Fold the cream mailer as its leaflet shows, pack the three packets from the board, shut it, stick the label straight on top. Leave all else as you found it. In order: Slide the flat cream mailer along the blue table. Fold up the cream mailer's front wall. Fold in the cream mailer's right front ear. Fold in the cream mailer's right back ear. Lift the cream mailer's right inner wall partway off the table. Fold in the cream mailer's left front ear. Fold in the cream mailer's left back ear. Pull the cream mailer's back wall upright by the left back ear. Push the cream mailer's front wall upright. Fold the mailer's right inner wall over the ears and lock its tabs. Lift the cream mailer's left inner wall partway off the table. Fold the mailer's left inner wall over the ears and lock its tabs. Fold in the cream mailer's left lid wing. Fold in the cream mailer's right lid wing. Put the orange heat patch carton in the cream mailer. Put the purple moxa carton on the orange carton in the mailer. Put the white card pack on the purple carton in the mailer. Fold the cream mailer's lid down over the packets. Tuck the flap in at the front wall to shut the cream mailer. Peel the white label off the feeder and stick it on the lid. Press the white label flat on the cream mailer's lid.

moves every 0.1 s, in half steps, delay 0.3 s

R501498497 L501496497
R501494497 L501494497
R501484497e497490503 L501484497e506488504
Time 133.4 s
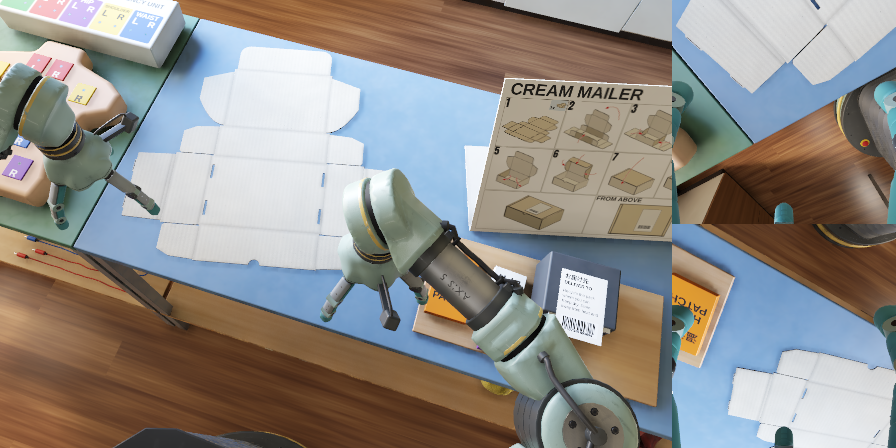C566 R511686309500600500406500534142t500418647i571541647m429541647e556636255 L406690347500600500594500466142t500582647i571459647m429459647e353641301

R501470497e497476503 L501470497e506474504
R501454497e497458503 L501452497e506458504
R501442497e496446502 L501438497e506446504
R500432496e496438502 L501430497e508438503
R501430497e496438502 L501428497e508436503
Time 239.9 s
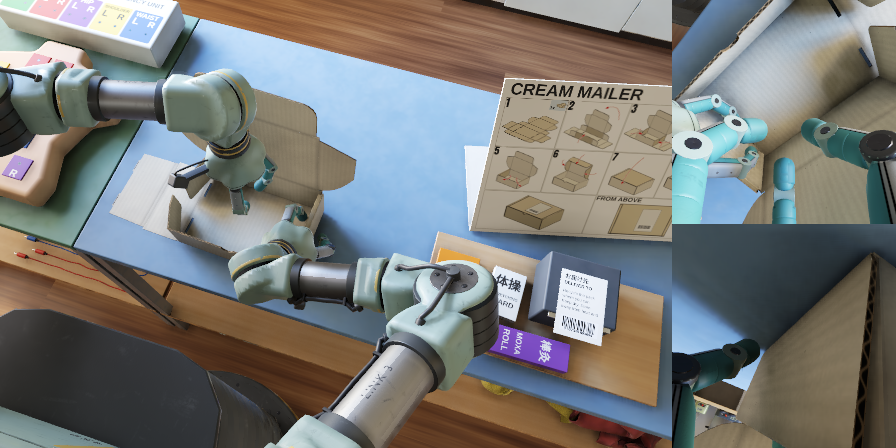C566 R485723343522578559406500535043t500470647i526515647m474515647e533649287 L461696351500600500414500551032t500524646i521488646m479488647e391633344

R494496495t500508497i490494495m510494495 L393488512483474459500
R496498495t500503499i496498498m504498498 L397490511483476459500i503498500m497498500
R498498494t500507498i492495497m509495497 L404496506481480458500
R498496494t500510496i489493495m511493495 L411500504483484457500
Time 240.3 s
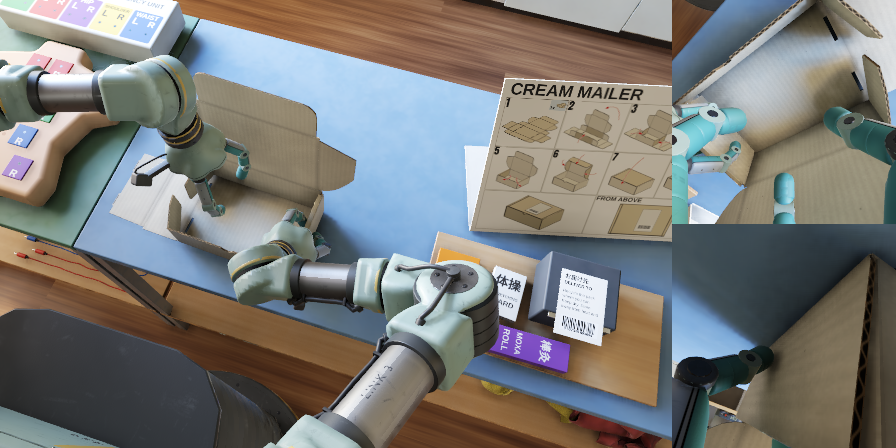C566 R485723342522578559406500535020t500482646i516509646m485509646e533649287 L448695353517598494410518540070t500544647i537479647m463479647e372636346

R498496494t500511495i489493494m511493494 L421508501482490455500
R498496494t500511495i491493495m508493495 L430516498484494455500
Rt500511495i494493496m506493496 L442530495487498458500
Ri496493497m505493496 L456546493490498461500
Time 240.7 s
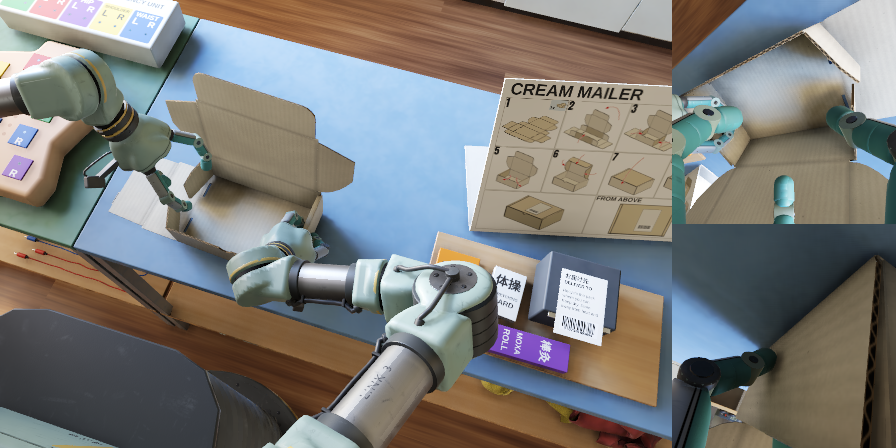C566 R485723342522578559406500535007t500485646i508506643m492506644e533649287 L434694354540591488413542528073t500545647i538478647m461478647e346643342

Rt500509496m504493497 L472564490493500469500
R501498498i497493497m503493497 L488578489495500476500
Rt500508497i498494498m502493498 L513568494495500483500
Ri499494498m502494498 L537548499496500487500
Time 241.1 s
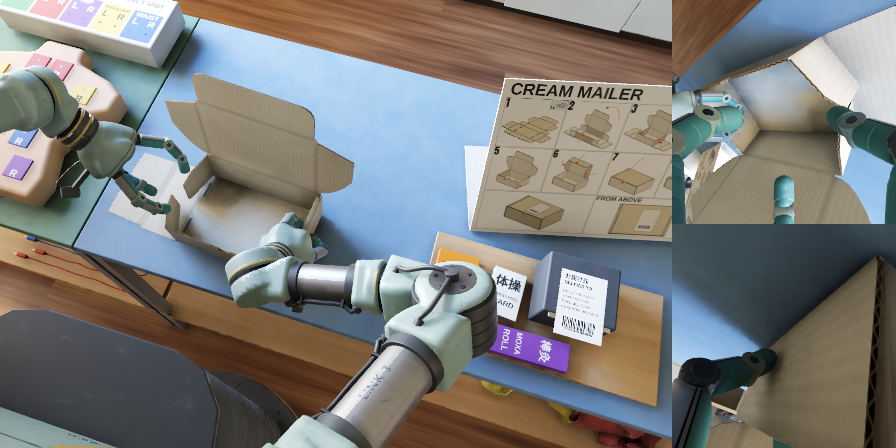C566 R485723341522578559406500535006t500485646i508506644m493506644e533649287 L426699353559579482425562522073t500545647i539478647m461478647e330652332

Rt500508496m501494498 L559524501496500487500
Rt500507497i501495500m500495499 L572508495496500487500
Rt500506497i502496500m498496500 L575500479495498485500
Ri503496500 L571498464497498484500
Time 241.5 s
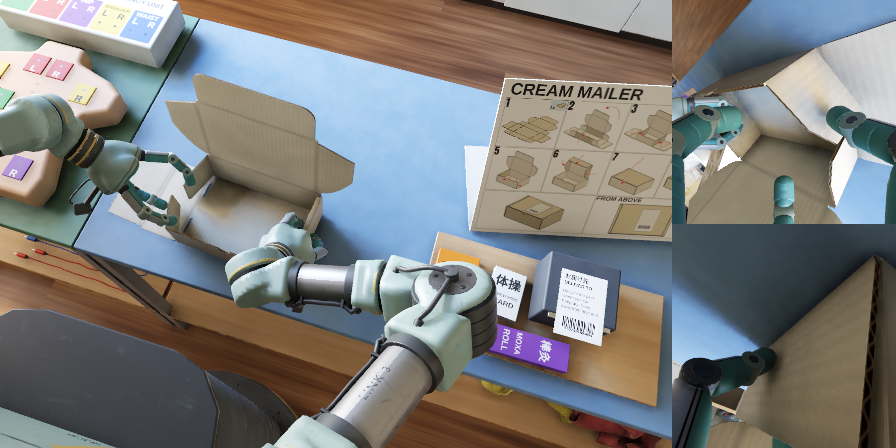C566 R485723341522578559406500535007t500485646i508506644m492506644e533649287 L428709353567572480431570521073t500545647i539478647m461478647e329661327

Rt500505497i503497500m497496500 L558498449497498484500
Rm497497500 L544498439497500484500
L528498435496500487500
Rt500510496i500495499m500495499 L515498441497500489500
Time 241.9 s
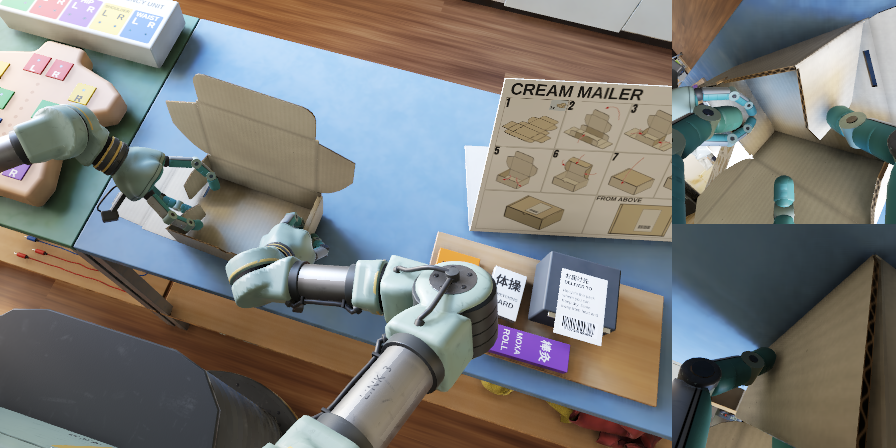C566 R485723341522578559406500535008t500484646i509506644m492506644e533649287 L439710350572566479437575519073t500545647i539478647m461478647e335666327

Rt500512495i497494497m503493497 L506498458
Rt500513494i496493496m504492496 L502496480t500499500
Rt500510495i497494497m502493497 L499482517501500504500
Ri499495498m501493498 L495464552503500510500
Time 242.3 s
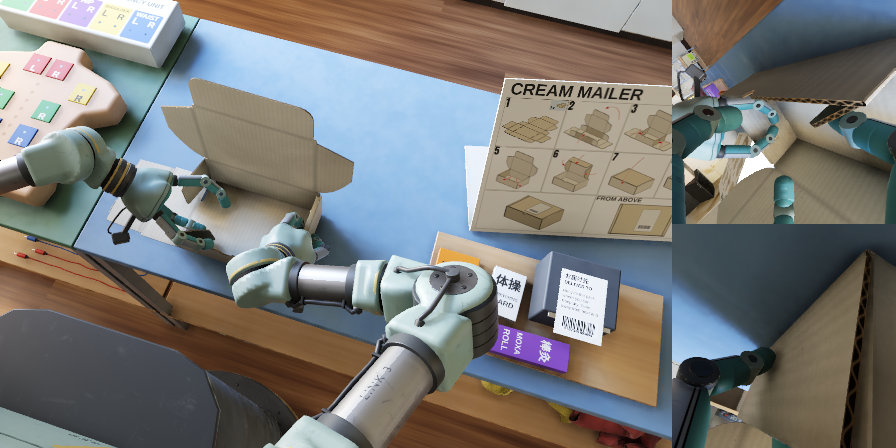C566 R485723341522578559406500535008t500484646i509505644m492505644e533649287 L444710341577560477442580517074t500545647i539478647m461478647e336670324

Rt500509496i500496500m499493499 L486436571504500513500
L480418571504500513500
L480430550
Ri500496499m499494499 L487456527502500506500
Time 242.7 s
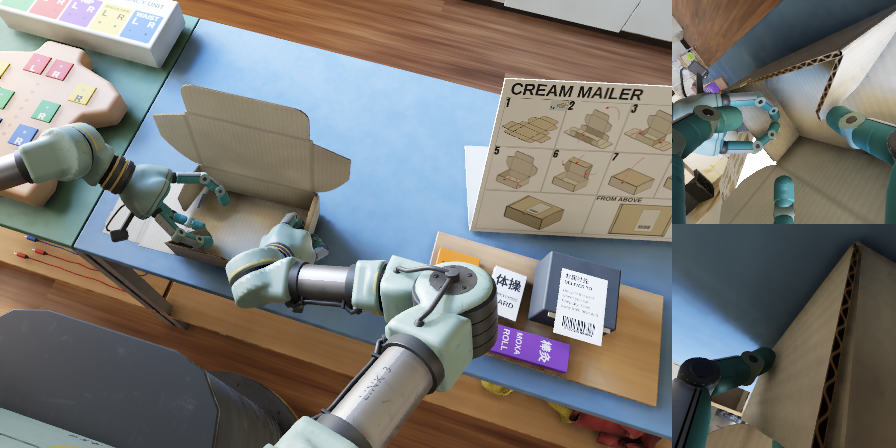C566 R485723341522578559406500535007t500484646i509504644m492505644e533649287 L444707344576562478441579518073t500545647i539478647m461478647e336670324

Rt500508496i501497499m498495499
Ri502498500m497496500
Rt500507496
Rt500508496i501497500m498495500 L499496498
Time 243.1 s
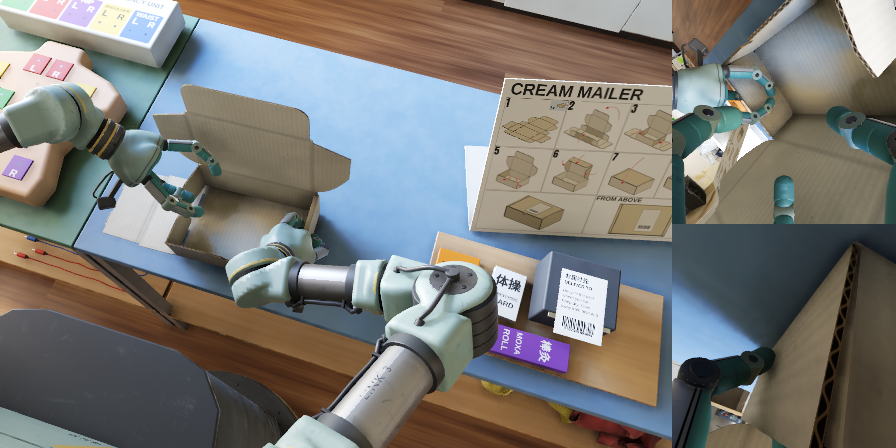C566 R485723341522578559406500535008t500484646i509505644m492506644e533649287 L441698352572566479437575519073t500545647i539478647m461478647e336660331

Rt500511495i499496499m500494499
Rt500512494i497495498m501493498
R501496496m501492498 L501496498
R503496495t500510495i498495498m500493498
Ri499496499m499493499
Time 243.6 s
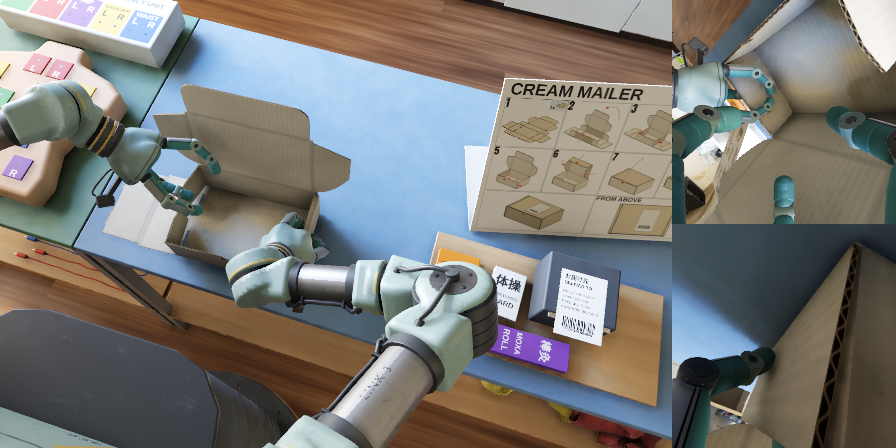C566 R485723341522578559406500535008t500484646i509505644m492506644e533649287 L441697352572566479437575519073t500545647i539478647m461478647e336660331

Ri500496499
Rt500509496m498494499
hold
Ri501496499
Rm498495500
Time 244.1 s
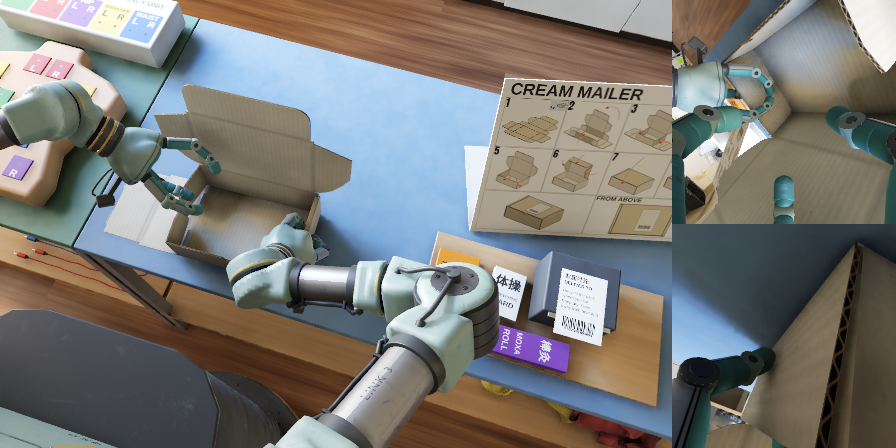C566 R485723341522578559406500535008t500484646i509505644m492506644e534649287 L441697352572566479437575519073t500545647i539478647m461478647e336660331

Rt500505498i500498500m499497500 L480494504502494506500
Rt500499500i499500500m500499500 L441488514503482516500
Rt500498500i501501500m499501500 L405490525505474524500
Rt500497500i503501500m497501500 L382502532506472527500
Rt500497499i504502500m496502500 L374526534506476525500
Rt500493500i509505501m489505501 L373548536504480526500
R499480498t500485500i516510502m482509502e500482508 L381566534504486526500
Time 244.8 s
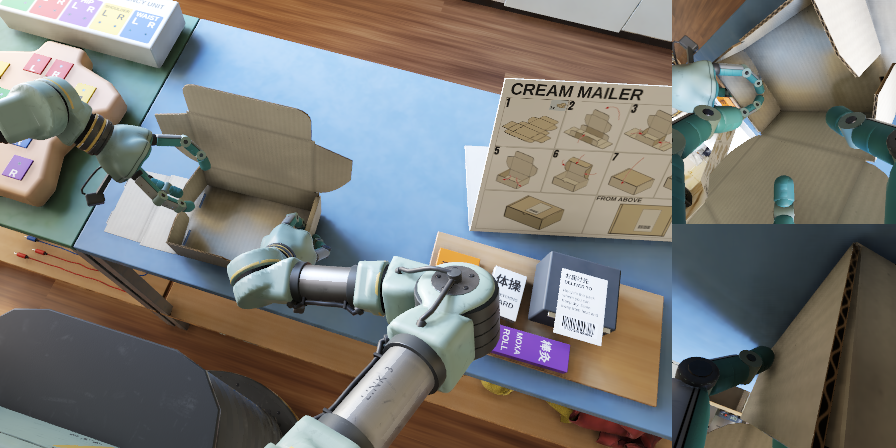C566 R485723341522578559406500535010t500482647i509505644m492506644e534649287 L434697354569570484431571515073t500545647i539478647m461478647e331657330

R499446498t500478500i522513502m477513502 L392578529502490527500
R499416498498498501500t500475500i525515501m475514501 L410586519502494529500
R498402499496498501500t500483500 L428592511504496532500
R493410498490496503500m489506500 L451580502502498529500
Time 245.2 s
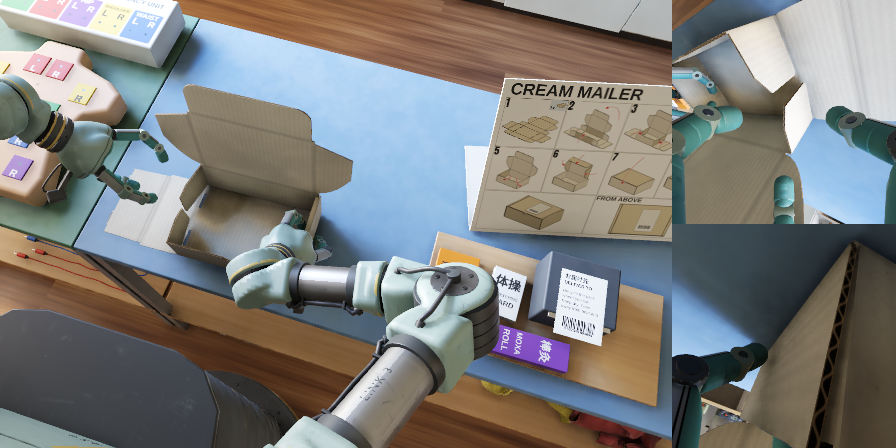C566 R485722341522578559406500535029t500474646i518510645m482511645e534649287 L415703360560579494421561508073t500545647i539478647m461478647e320652325

R487430498480492504500t500498500i505503500 L473552500
R479450500469488507500 L487524500
R473468502459484510500
R468478504455484511500
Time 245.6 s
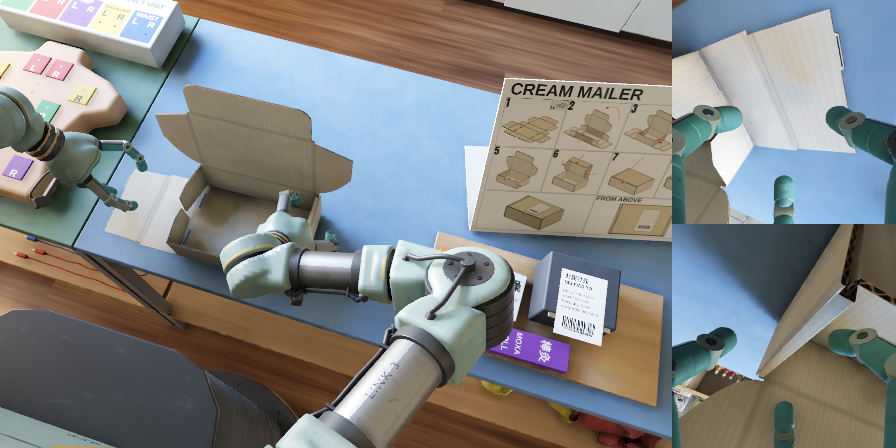C566 R485709341521579558406500534080t500450647i541524646m459524646e536640288 L402717363547588496412548506073t500545647i539478647m461478647e318654323

R466482504453482512500
R465484502453482512500
R466484504452482513500
R465486502453482510500
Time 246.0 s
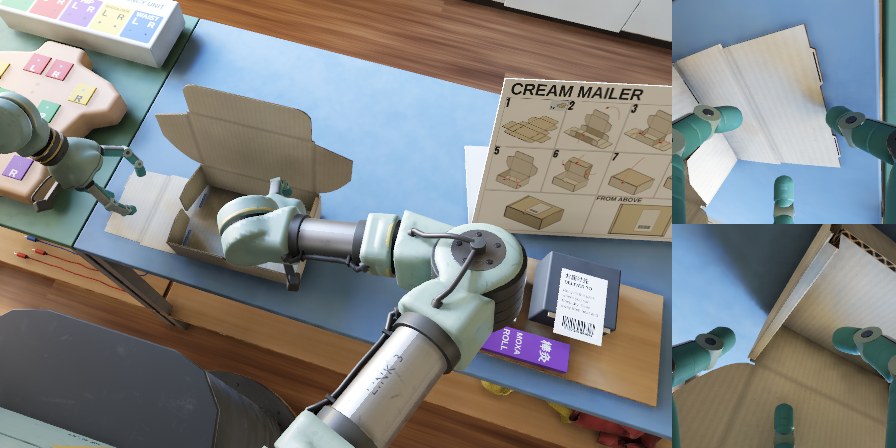C566 R481704341514589543404502527083t500450647i543525646m457525646e535630291 L400721363544590497410544506073t500545647i539478647m461478647e319654323

R466488504453484510500
R457504511459486510500
R447528525469488509500
R444560528
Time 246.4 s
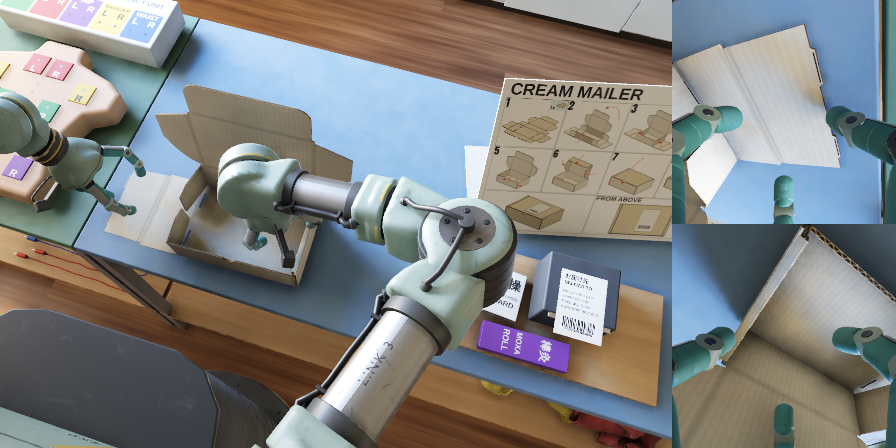C566 R475702341506598520402502518083t500450647i543525646m457525646e531625296 L400721363544590497410544506073t500545647i539478647m461478647e319654323

R454588527490496503500
R469608516
R486618508
R496606501
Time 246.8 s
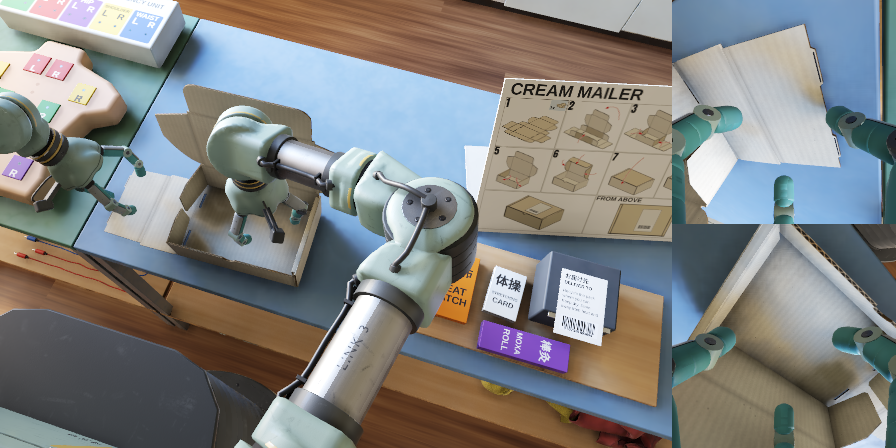C566 R468705344500600501401500510083t500450647i543525646m457525646e522627302 L400721363544590497410544506073t500545647i539478647m461478647e319654323

R499580498
R501554498
R499536496
R503530495
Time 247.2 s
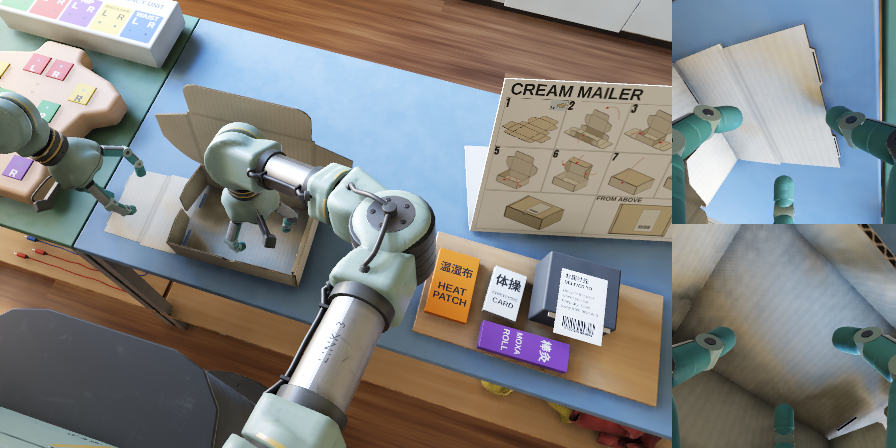C566 R464723346500600499400500510083t500450647i543525646m457525646e515640304 L400721363544590497410544506073t500545647i539478647m461478647e319654323

R503530495m498501501
Rm498502501
Ri499501502
Ri499502502m497503502
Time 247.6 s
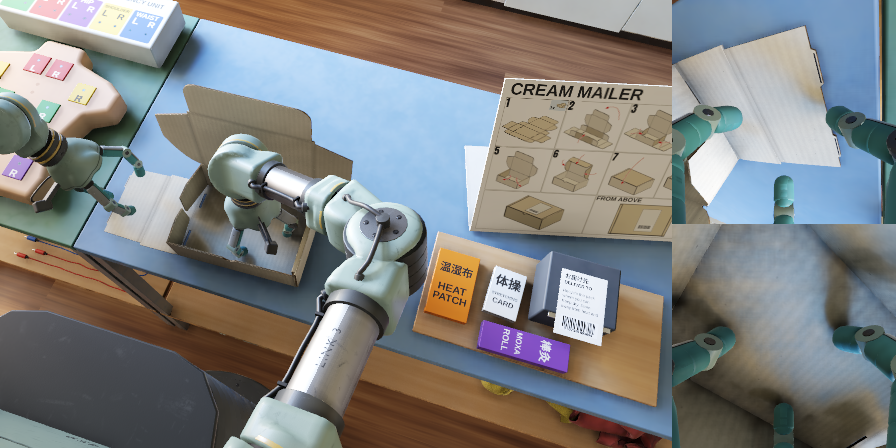C566 R463727347500600500400500510083t500450646i544524645m458524646e513644303 L400720363544590497410544506073t500545647i539478647m461478647e319654323

R504530493
Rt500501501m496503502
Rm496504502
Ri498503502
Rt500501501m495504502 L502500501
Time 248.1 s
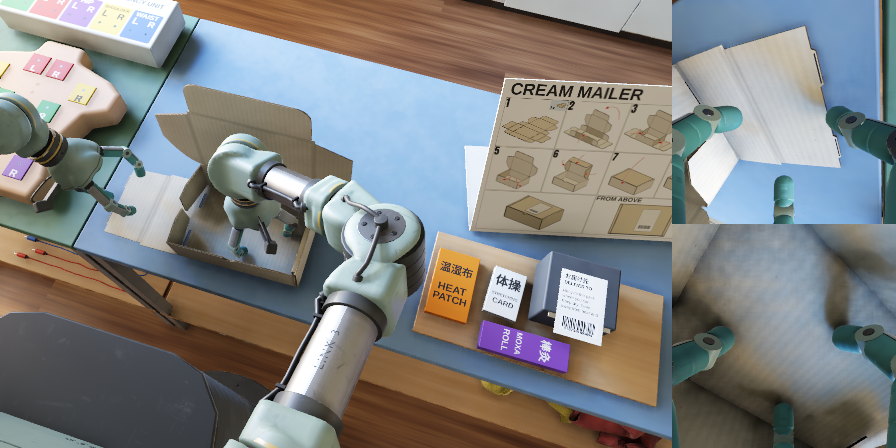C566 R463727347499600500401499510083t500449646i544524646m458524646e513644303 L400720363544590497410544506073t500545647i539478647m461478647e319655324

Ri498503503m495505502
Rm494505502 L503500503
L502500501
Ri498503502
Ri498504502m493506502
Rt500501500
L502500499
Rm492506501 L504510501
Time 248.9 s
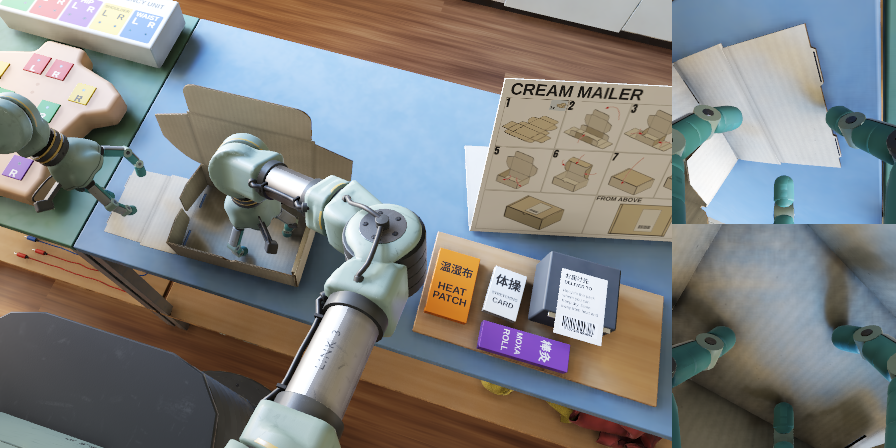C566 R464727347499600500400499510083t500450647i544524647m458524646e513644303 L400721363544590497410544506073t500545647i539478647m461478647e319655324

Ri498504501m492507501 L508520500
L516520497
Rm491507501 L524512495
L527504494
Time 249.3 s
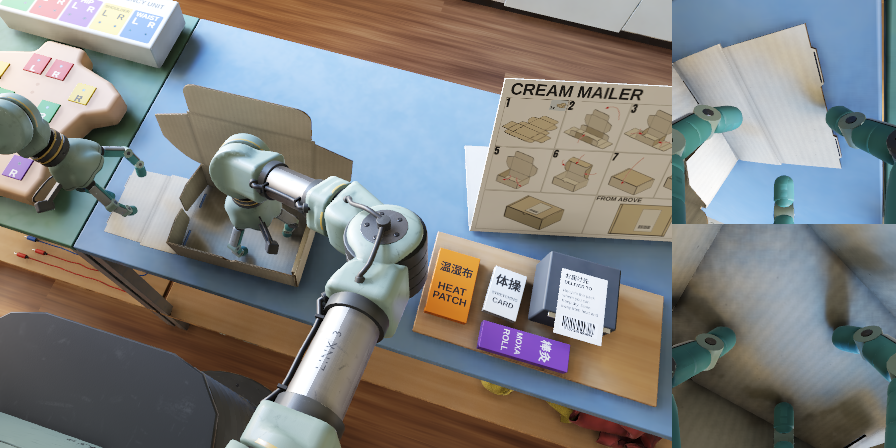C566 R464727347499600500400499510083t500450647i544525647m458524647e514644303 L400722363544590497410544506073t500545647i539478647m461478647e320655324

L529502491t500501500
L522490491498502486500
Rm490508500 L512476492498502471500
L504466493495500457500
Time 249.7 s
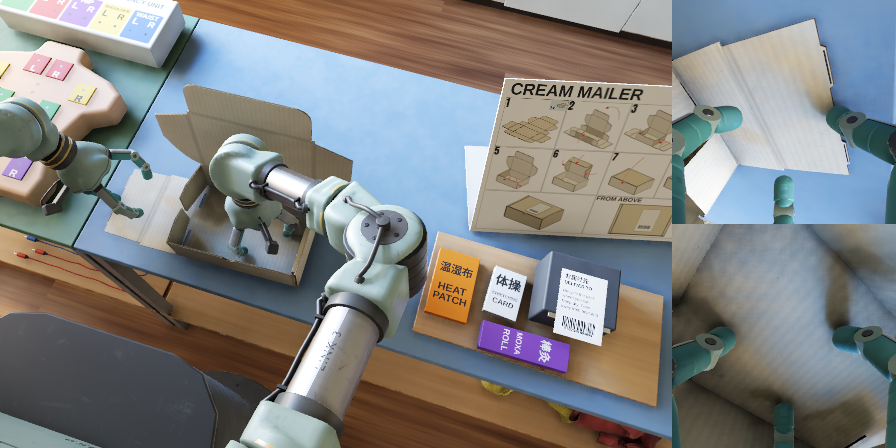C566 R464727347499600500400499510083t500450647i544525647m458524647e514644303 L403723363543590497410543506074t500546646i539478647m461478647e321656324

L500456492495500449500t500492500
Rm489508501 L500452492494498445500t500489500
L504450493495498443500t500486500
L514452492495498443500t500483500
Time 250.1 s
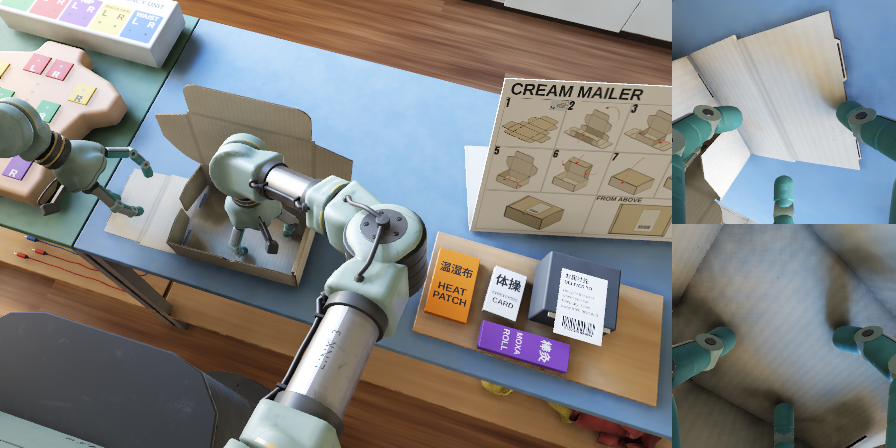C566 R464727347499600500400499510083t500450647i544525646m458524646e514644303 L403719362557582496418557507080t500554647i539478647m461478647e317657321

Ri497505501 L524454489496500445500t500481499
L540458486495500449500t500479499
Rt500501500m494505501 L547464484495500457500t500477498
Ri498503501m498504501 L529478491496500478500t500479498
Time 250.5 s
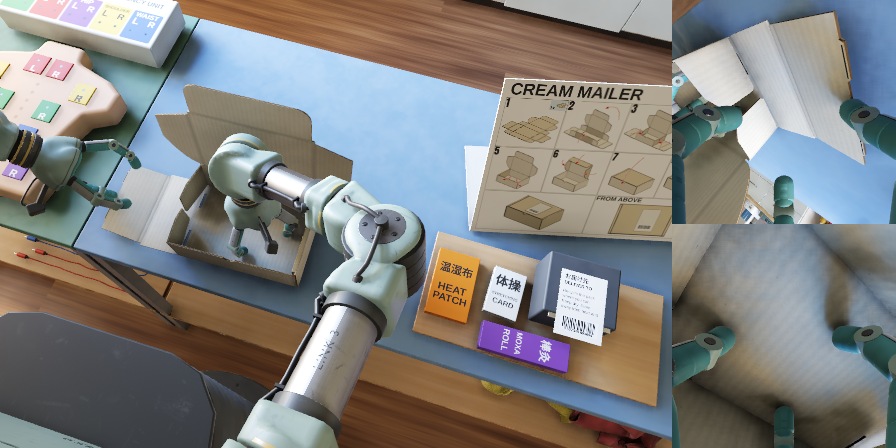C566 R464727347499600500400499510086t500450647i544524646m454527646e514644303 L402712362574568495433574506081t500556647i539478647m461478647e312658316

Rt500506499i494498500m509497500 L498496501497500503500t500491500
Rt500511499i488493499m516491499 L461508516501498525500t500507501
Rt500515499i483490498m521488498 L453524517503500537500t500512502
Rt500514499i484491498 L463544516503500539500t500511501
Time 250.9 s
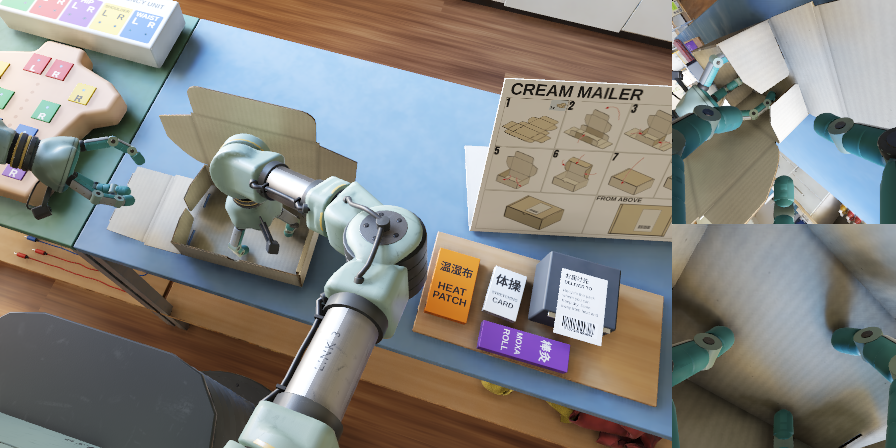C566 R464727347499600500400499510089t500449646i542525646m450529646e514644303 L407707360584554494446584505065t500533645i539478647m461478647e312661313

Rt500509500i490495500m514492500 L476556511503500537500
Rt500505500i500500501m507496500 L488546510502500527500
Rt500503500i505503502m501499501 Lt500501500
Rt500501501i507504503m499500502 L497510503
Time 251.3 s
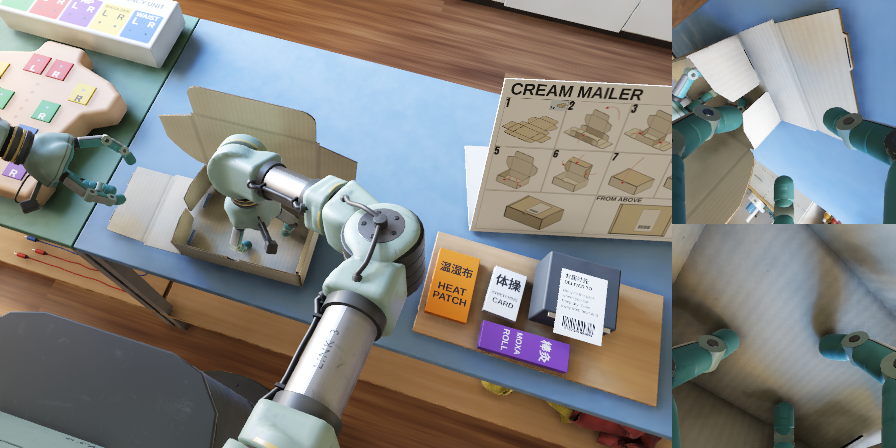C566 R464728347501600501401501510069t500453646i531518644m462522645e513644303 L400711363573568495432573505072t500543647i539478647m461478647e311657315

Rt500500501i508505503m498501502
Ri509506503m497501502
Rt500499501m497502502
Ri510507503m496503502 L504500499499500504500
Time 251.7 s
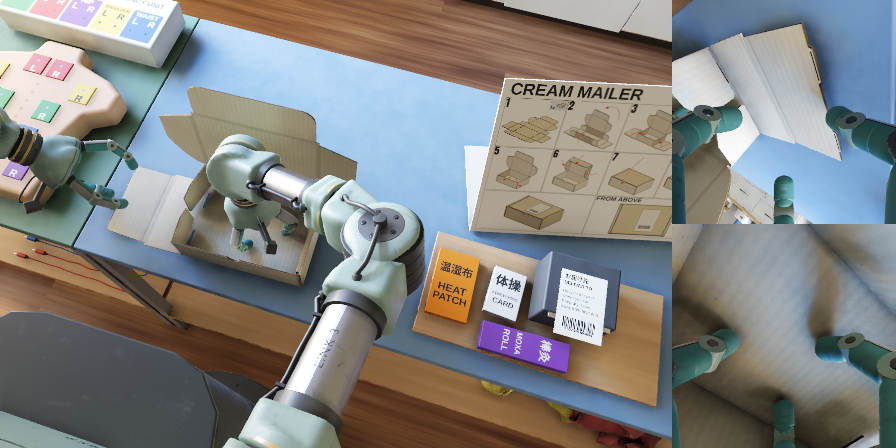C566 R464728347501600501401501510067t500453646i531517644m463521645e513644303 L399716364567574495426567506073t500545647i539478647m461478647e313657316

L510506499501500516500
Rt500498501 L520512496500500529500
Ri511507503m495503502 L526518496502500541500
L526522496503498543500
L521526500504498534500
Ri510506502 L518528499503498522500
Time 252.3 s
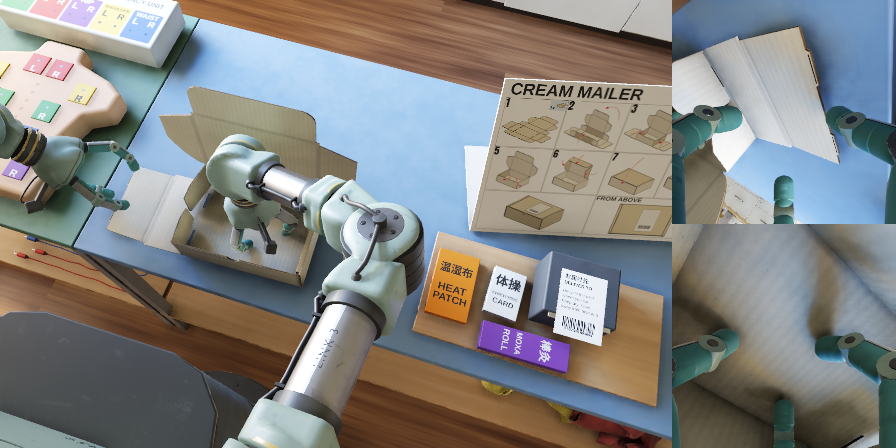C566 R464728347501600501401501510068t500453646i531517644m463521645e513644303 L399717364562578495422562506073t500545647i539478647m461478647e314657318

L520522496502500512500
L523514493
L529504491
L533502490499500498500
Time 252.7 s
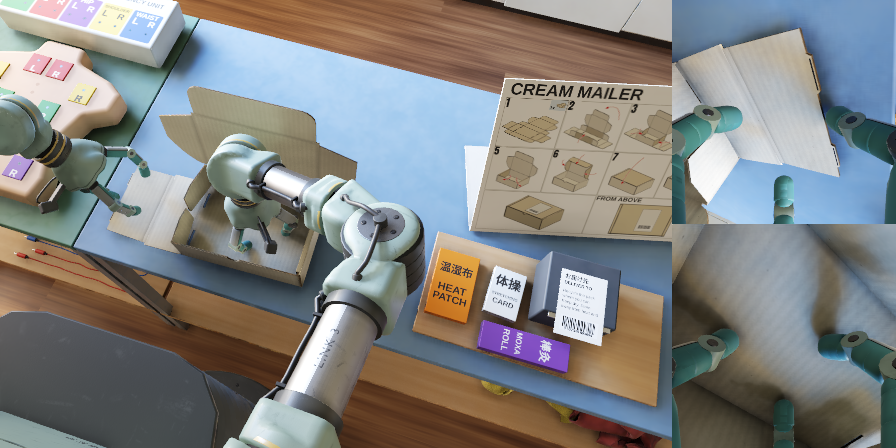C566 R464728347501600501401500510070t500453646i534519644m463521645e513643304 L403722363545589497411545506073t500545647i539478647m461478647e321657324

L526490490497500484500
L516478491497500470500
L508466491495500456500t500492500
L503458491495500449500t500489500
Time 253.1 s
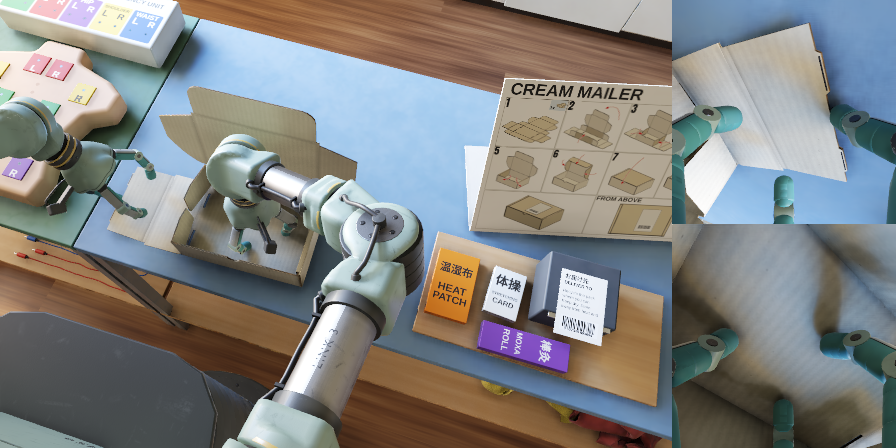C566 R464728347501600501401501510071t500452646i535519644m463521645e513644304 L405723363542591498410542506076t500549646i539478647m461478647e323657325

L505452490496500445500t500486500
L502454493496500445500t500489500
L501454498496498447500
L507456496497498449500
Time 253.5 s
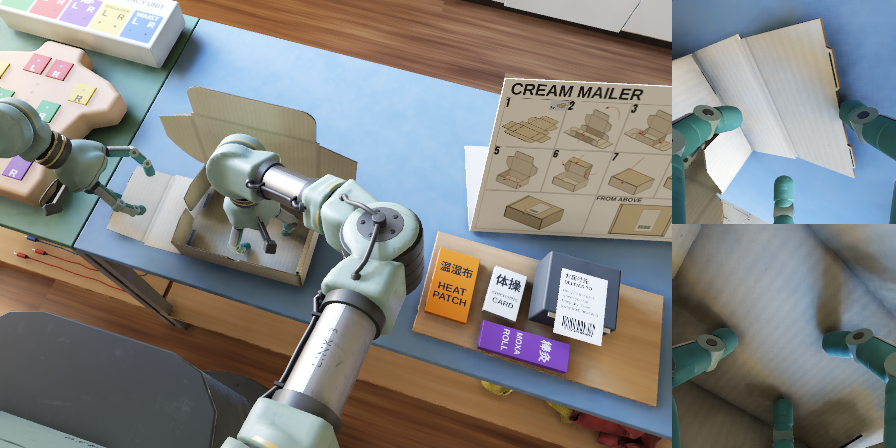C566 R463728347501600501401501510072t500452646i537520644m463520645e513643303 L406719362557582496418557506077t500550647i539478647m461478647e318658321

L519458492499498454500t500499500
R503530491 L523464493498500465500
L504474499500500487500t500501500
L478488509502500512500
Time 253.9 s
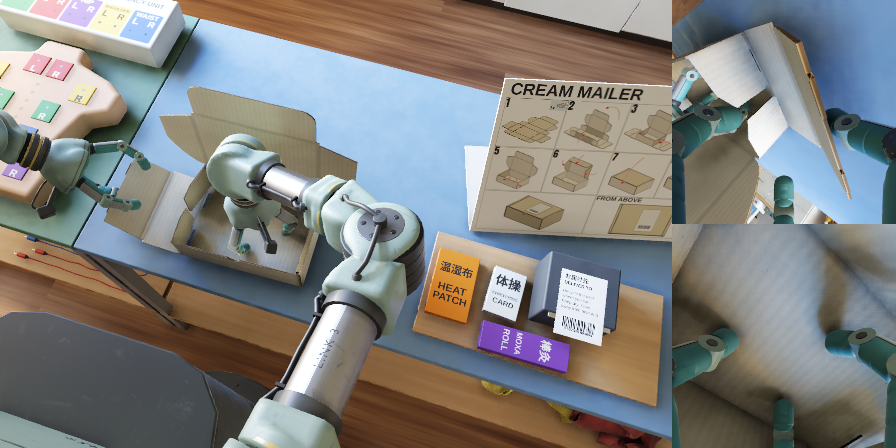C566 R464728347500600501400500510074t500452646i539521645m463521645e513644303 L407711361578563494437578504071t500541647i539478647m461478647e313661315

L460506514503500530500t500501499
L457522517501500539500t500501499
L465544515502500541500
L475556514501500537500t500501500
